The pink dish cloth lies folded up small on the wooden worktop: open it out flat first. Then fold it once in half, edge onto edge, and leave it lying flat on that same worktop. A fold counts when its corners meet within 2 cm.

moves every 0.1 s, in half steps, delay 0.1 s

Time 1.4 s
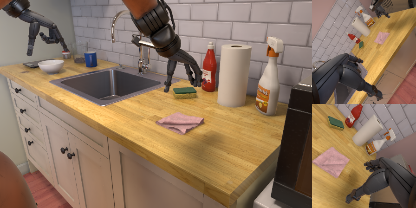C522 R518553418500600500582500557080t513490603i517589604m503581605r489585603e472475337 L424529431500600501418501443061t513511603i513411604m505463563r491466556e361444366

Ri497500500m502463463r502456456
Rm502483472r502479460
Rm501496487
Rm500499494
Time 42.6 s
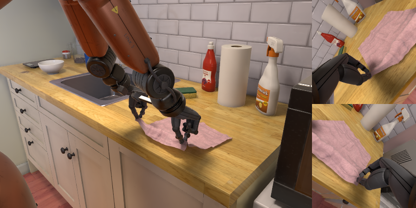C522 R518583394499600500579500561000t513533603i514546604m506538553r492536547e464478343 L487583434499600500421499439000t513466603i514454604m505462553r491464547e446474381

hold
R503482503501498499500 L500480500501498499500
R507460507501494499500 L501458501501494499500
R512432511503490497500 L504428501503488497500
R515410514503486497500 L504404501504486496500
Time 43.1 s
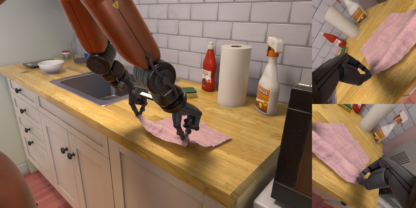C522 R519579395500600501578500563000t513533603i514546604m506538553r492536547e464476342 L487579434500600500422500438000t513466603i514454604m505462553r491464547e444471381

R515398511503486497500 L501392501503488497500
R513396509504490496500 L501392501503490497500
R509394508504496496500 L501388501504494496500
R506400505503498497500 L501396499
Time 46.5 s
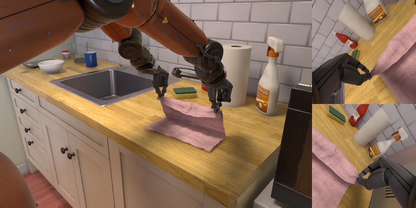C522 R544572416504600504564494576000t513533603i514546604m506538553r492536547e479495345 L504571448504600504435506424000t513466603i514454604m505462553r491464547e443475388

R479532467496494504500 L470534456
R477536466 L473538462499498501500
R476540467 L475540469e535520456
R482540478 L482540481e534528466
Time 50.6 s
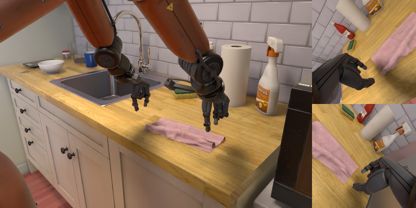C522 R537575400501600501561499579023t513515604i513564605m505536562r492534556e483482334 L489575436500600501439501421022t513484605i513436606m505463562r491466556e447471375

R502526515500502500500 L517524502500502500500
R501526517500504500500 L517526502
R501526517 L517524502
R501526517500502500500 L517524502
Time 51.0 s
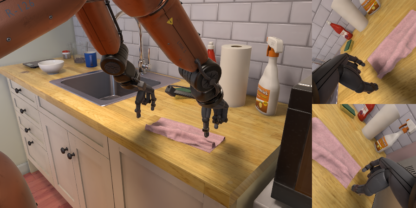C522 R538581404500600501563499578028t513511604i513568605m505536562r492534556e483488338 L493581436500600501438501421038t513496604i513426605m505463562r491466556e450476376

R502526515500502500500 L516524501
R502526515500504500500 L516524501500502500500
R501522514 L513520501
R500516511 L510514501
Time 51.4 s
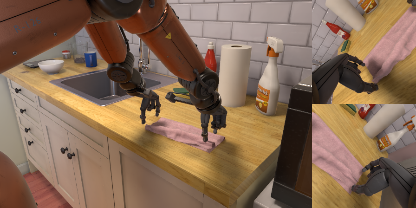C522 R539587407500600501565500576028t513511604i513568605m505536562r492534556e482495342 L497586436500600501438501422039t513496604i513426605m505463562r491466556e453481376

R500508506 L506508500
hold
hold
hold
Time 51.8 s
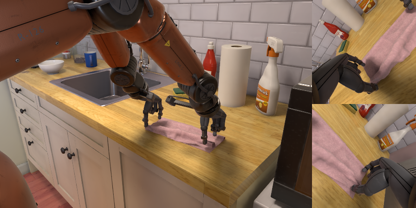C522 R539589409500600501565499576028t513511604i513568605m505536562r492534556e482498343 L498588436500600501438501422039t513496604i513426605m505463562r491466556e454483377

R499502501 L500506500
R500504503 L504512501
R500508503 L507514504
R500510503 L510512507
R499510501 L510510509
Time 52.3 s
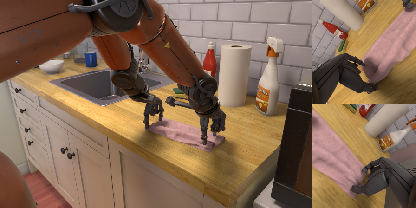C522 R539590409500600501565499576028t513511604i513568605m505536562r492534556e482499344 L499591437500600501438501422039t513496604i513426605m505463562r491466556e455486377

R500510500 L510510509
R500508500 L507508507
R500508500 L504506504
hold
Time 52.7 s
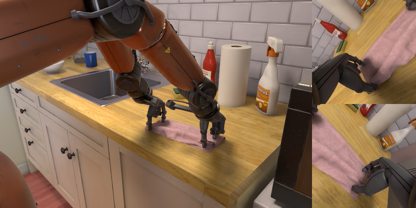C522 R539593410500600501565500576028t513511604i513568605m505536562r492534556e482501344 L501593439500600501438501422039t513496604i513426605m505463562r491466556e456488380

hold
hold
R501500501t500499500i500501500 L501500501t500502500i500498500
R501500501t500495500i500504500 L503500503t500505500i500495500
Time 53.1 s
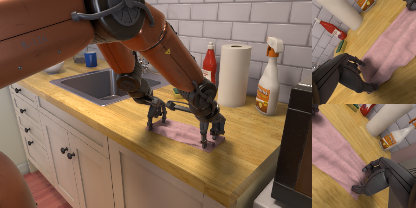C522 R539593410500600501565499576028t513511604i513568605m505536562r492534556e482501344 L502593439500600501438501422039t513496604i513426605m505463562r491466556e456489380

R503500503t500494500 L502500504t500505500i500495500
R504500504t500493500i500505500 L503500506t500507500i500493500
R504500504t500493500i500505500 L503500506t501506500i500494499
R503500506t500492500i500505500 L504500504t501506500i500494499
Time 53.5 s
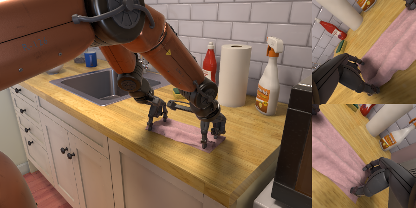C522 R540593410500600500565500576036t513505604i513572605m505536562r492534556e482502345 L502593440500600501438501422049t512503604i513419606m505463562r491466556e455489381

R503500506 L504500504t500501500i500496499
R504500504 L503500503i500498500
Lt500498500i500502500
Ri500499500 Lt500499500i500503501
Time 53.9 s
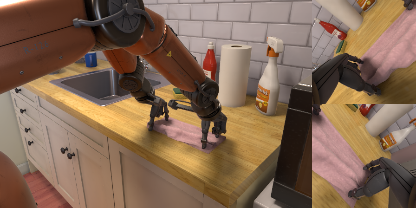C522 R541593411500600501565499576045t513498604i513576605m505536562r492534556e482504345 L503593441500600501438501422053t513505604i513414605m505463562r491466556e455490382

Rt500507501i500494501m500500499r500500499
Rt500511501i500491500m500500497r500500497 Li500502501
hold
Rt500508500i500494500m500500497 Li500502500
Rt500506500i500496500m500500497r500500498
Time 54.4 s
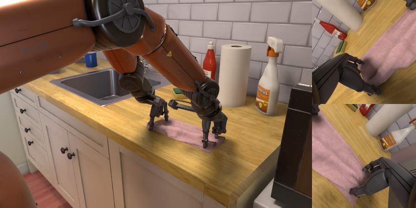C522 R541593411500600501565499576035t513505605i513568606m505536560r492534553e482504345 L503593441500600501438501422052t513504604i513417606m505463562r491466556e455490382

Rr500500498
Rt500503499m500500498r500500498
Rr500501499
Rt500502499i500499499m500500501
Rt500502500i500498500m500500502r500500501
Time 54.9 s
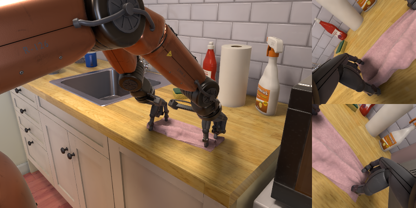C522 R541593411500600500565500576027t513511604i513565605m505536557r492535551e482504345 L503593441500600501438501422051t513504604i513418605m505463562r491466556e455490382

Ri500499500 L500496500
Rt500496501i500505501m500500503r500499503 L499490499
Rt500491500i500512500m500500504r500499503 L497484497t500489500i500511500
Rt500489500i500514500r500500503 L497478497t500488500i500512500
Rt500490499i500512499r500500502 L497470497t500489500i500511500
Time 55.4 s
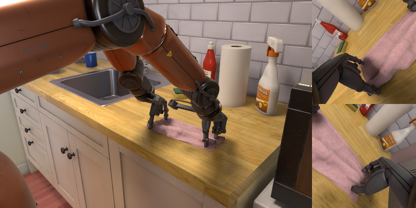C522 R541593411500600501565499576031t513508605i513569606m505536560r492534553e482504345 L503591441500600501438501422048t513502605i513421606m505463562r491466556e454488382

Rt500492499i500506499 L498462496t500490500i500511500
Ri500502500 L498464496t500489500i500512500
Rt500496500 L496476496t500490500i500507500
L494488497t500492500i500505500
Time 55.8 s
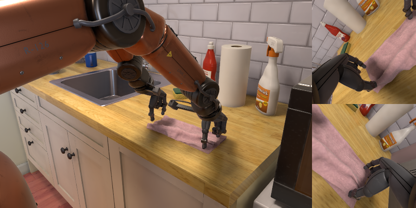C522 R541593411500600500565500576047t513498604i513580605m505536562r492534555e482504345 L502584440500600501438501422026t513488605i513436606m505463562r491466556e451482382

R500498500t500499500 L494496497500502500500t500498499i500506499r500500499
R500492500t500512501i500490500 L493498496t500498500i500502500r501500500
R499482499t500513501i500489500 L494500495t500497499i500504499
R499472499t500512500i500490499 L494500495t500498500i500499500
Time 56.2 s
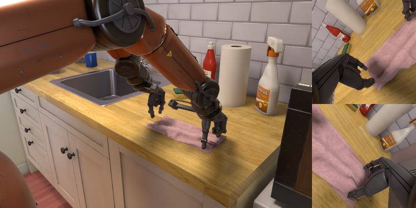C522 R541593411500600500565500576046t513498604i513577606m505536562r492534555e482504345 L501583439500600501437501422016t513482604i513443605m505463562r492466555e450480381

R500466500t500509500i500490500 L493500493
R500466500t500508500i500489500 L493500493500502500500r499500500
R497472497t500508500i500495500 L494502495
R496480496t500505500i500497500 L493500496
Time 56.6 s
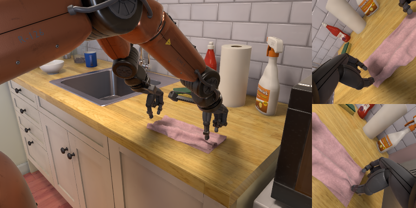C522 R541586411500600501565499576025t513512605i513563606m505536562r492534555e481499344 L500583438500600501436501423014t513480604i513442605m505463562r492466556e451480380

R495490493t500503499i500494499 L491500495
R494496492t500503500i500498500 L493500493500502500500
R494498492t500503499i500496499 L494500495
R493500490t500503500i500501500 L494500495e502500491
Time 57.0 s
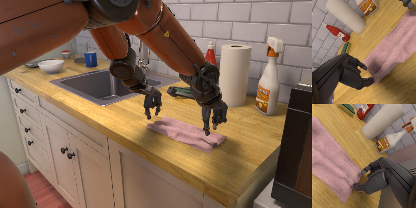C522 R540584410500600501565499576017t513517604i513558605m505536562r492534555e480495344 L498584437500600501436501423015t513480604i513442605m505463562r491466556e451479379

R494500492t500503499i500497499 L494500495e504502490
R494498492t500506499i501493499m500500498r500500498 L493500496e504500493
R495498493t500501500i500499500m500501500r499500500 L493500496500502500500e501498496
R497498494t500499501i500503501m500500501r500500501 Le501500499
